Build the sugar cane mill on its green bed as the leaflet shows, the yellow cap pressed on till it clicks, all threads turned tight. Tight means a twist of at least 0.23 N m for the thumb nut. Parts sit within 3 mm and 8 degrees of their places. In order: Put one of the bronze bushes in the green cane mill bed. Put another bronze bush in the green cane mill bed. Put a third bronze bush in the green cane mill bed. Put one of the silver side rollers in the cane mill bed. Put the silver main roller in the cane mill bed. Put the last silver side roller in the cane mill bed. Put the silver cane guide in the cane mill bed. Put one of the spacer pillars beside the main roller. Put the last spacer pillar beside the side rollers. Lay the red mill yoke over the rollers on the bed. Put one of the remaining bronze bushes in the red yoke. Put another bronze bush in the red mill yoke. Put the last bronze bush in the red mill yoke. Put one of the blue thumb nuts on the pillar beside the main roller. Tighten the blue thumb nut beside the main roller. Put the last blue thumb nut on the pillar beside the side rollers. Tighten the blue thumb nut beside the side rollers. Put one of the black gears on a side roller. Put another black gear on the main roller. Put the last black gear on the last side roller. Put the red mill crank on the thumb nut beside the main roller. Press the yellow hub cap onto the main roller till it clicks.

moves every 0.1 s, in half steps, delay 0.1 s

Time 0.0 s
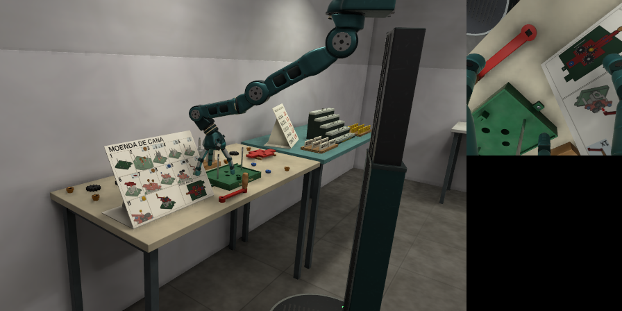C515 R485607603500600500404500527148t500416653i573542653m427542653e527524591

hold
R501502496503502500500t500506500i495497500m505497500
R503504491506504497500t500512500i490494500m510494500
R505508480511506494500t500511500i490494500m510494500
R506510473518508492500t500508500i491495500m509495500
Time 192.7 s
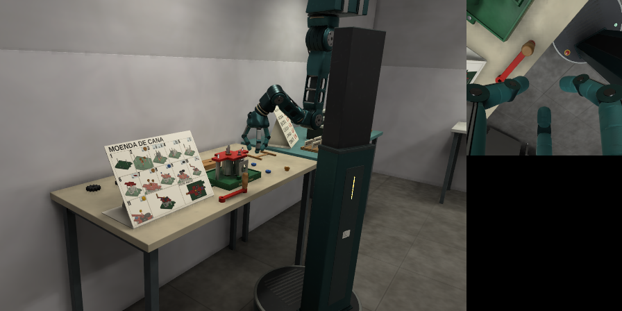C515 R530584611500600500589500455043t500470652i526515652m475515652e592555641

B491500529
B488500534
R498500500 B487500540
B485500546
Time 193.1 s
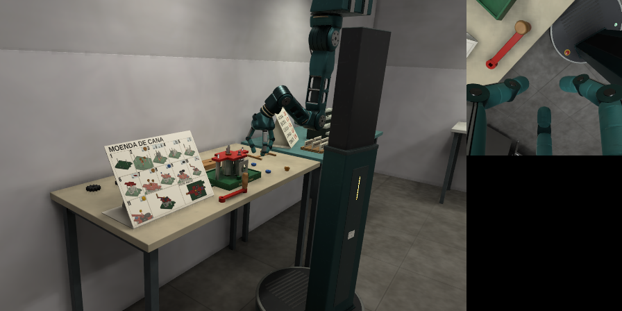C515 R535584599500600500593500464043t500470652i526515652m475515652e593555637

B484499551
R502500498 B482499556
B481499559
R502500499500498500500 B479499563
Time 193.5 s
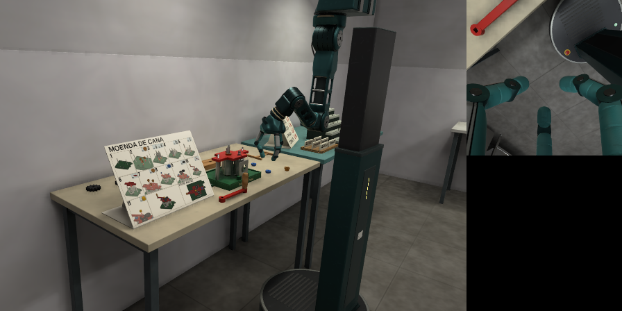C515 R544584583500600500598500479043t500470652i526515652m475515652e596555629

B478499568
B477498572
B476498575
B475498577
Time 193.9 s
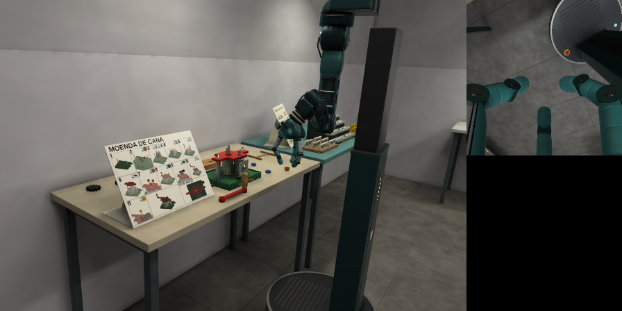C515 R561584564500600500600500500043t500470652i526515652m475515652e601555620

B474498579
B473498583
B472498584
B472498585
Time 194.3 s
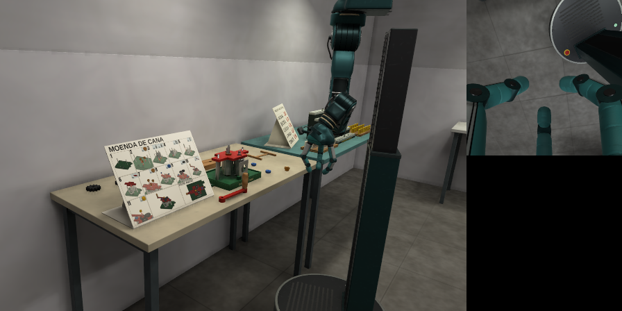C515 R584584547500600500597500524043t500470652i526515652m475515652e610555611

B472498587
B472497588
B471497588
B471497587
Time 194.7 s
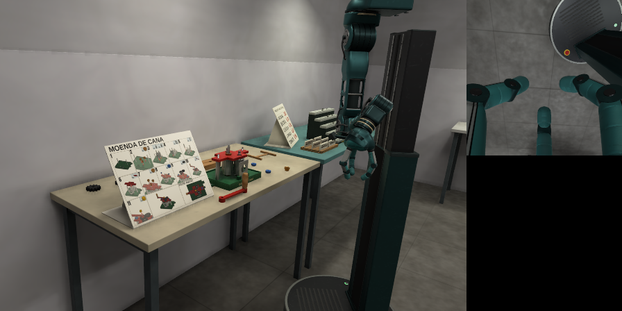C515 R614584535500600500588500548043t500470652i526515652m475515652e622555603

B472497585
B473497584
B473497583
B473498581
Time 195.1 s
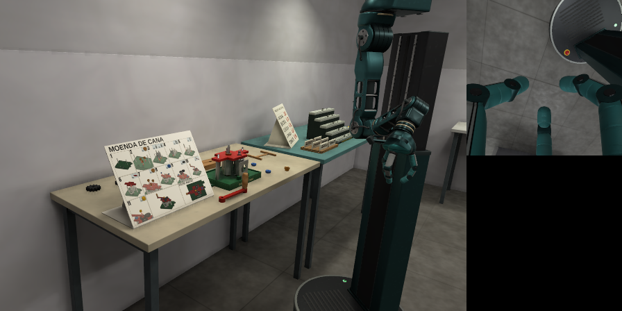C515 R645584531500600500573500569043t500470652i526515652m475515652e636555599

B474498578
B475498577
B476498575
B477498571
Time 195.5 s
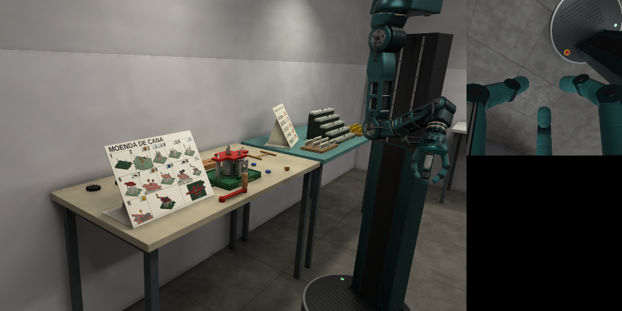C515 R674584534500600500554500584043t500470652i526515652m475515652e649555599

B478498567
B479498563
B481498558
B483498554
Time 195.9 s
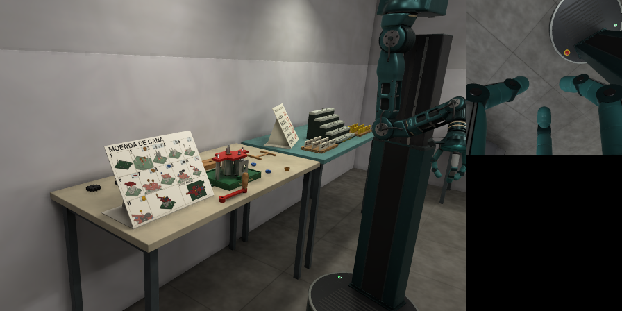C515 R696584543500600500537500593043t500470652i526515652m475515652e660555601

B484498549
B486499544
R498500500 B487499538
B489499534
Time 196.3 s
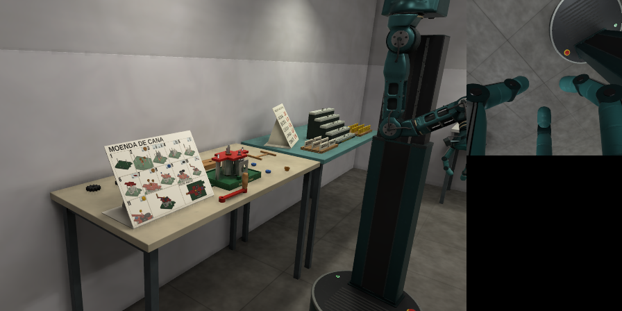C515 R710584550500600500525500597043t500470652i526515652m475515652e667555604

B491499529
B493499523
B495499517
R496500499500502500500 B497499511
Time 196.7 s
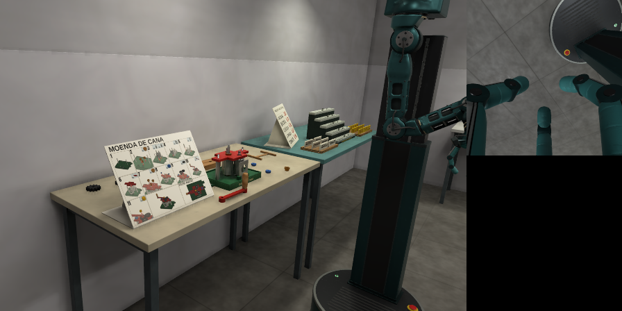C515 R719584557500600500516500599043t500470652i526515652m475515652e671555606

hold
B503499500
B508499494
B513499489
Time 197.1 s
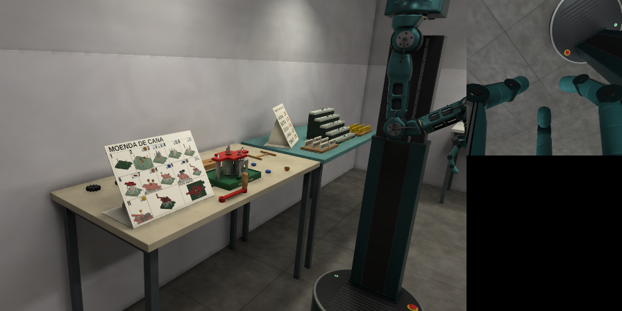C515 R719584557500600500516501599043t500470652i526515652m475515652e672555606

B519499484
B525499479
R497500497 B531499475
B536499470
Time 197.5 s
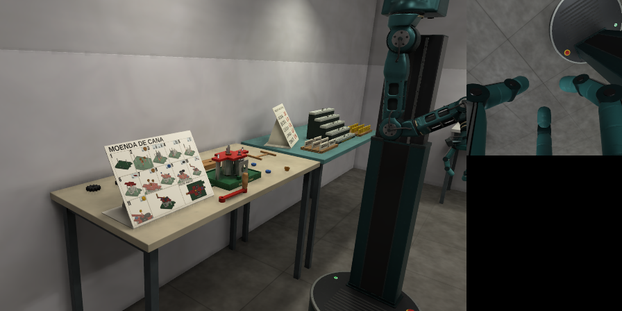C515 R708584547500600500523500597043t500470652i526515652m475515652e666555601

B541498464
B546498458
B551498454
B555498450
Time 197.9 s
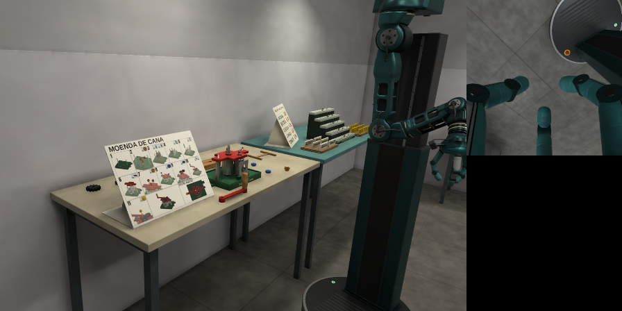C515 R686584531499600500536500593043t500470652i526515652m475515652e652555590

B559498444
B562497439
B565497435
B568496433
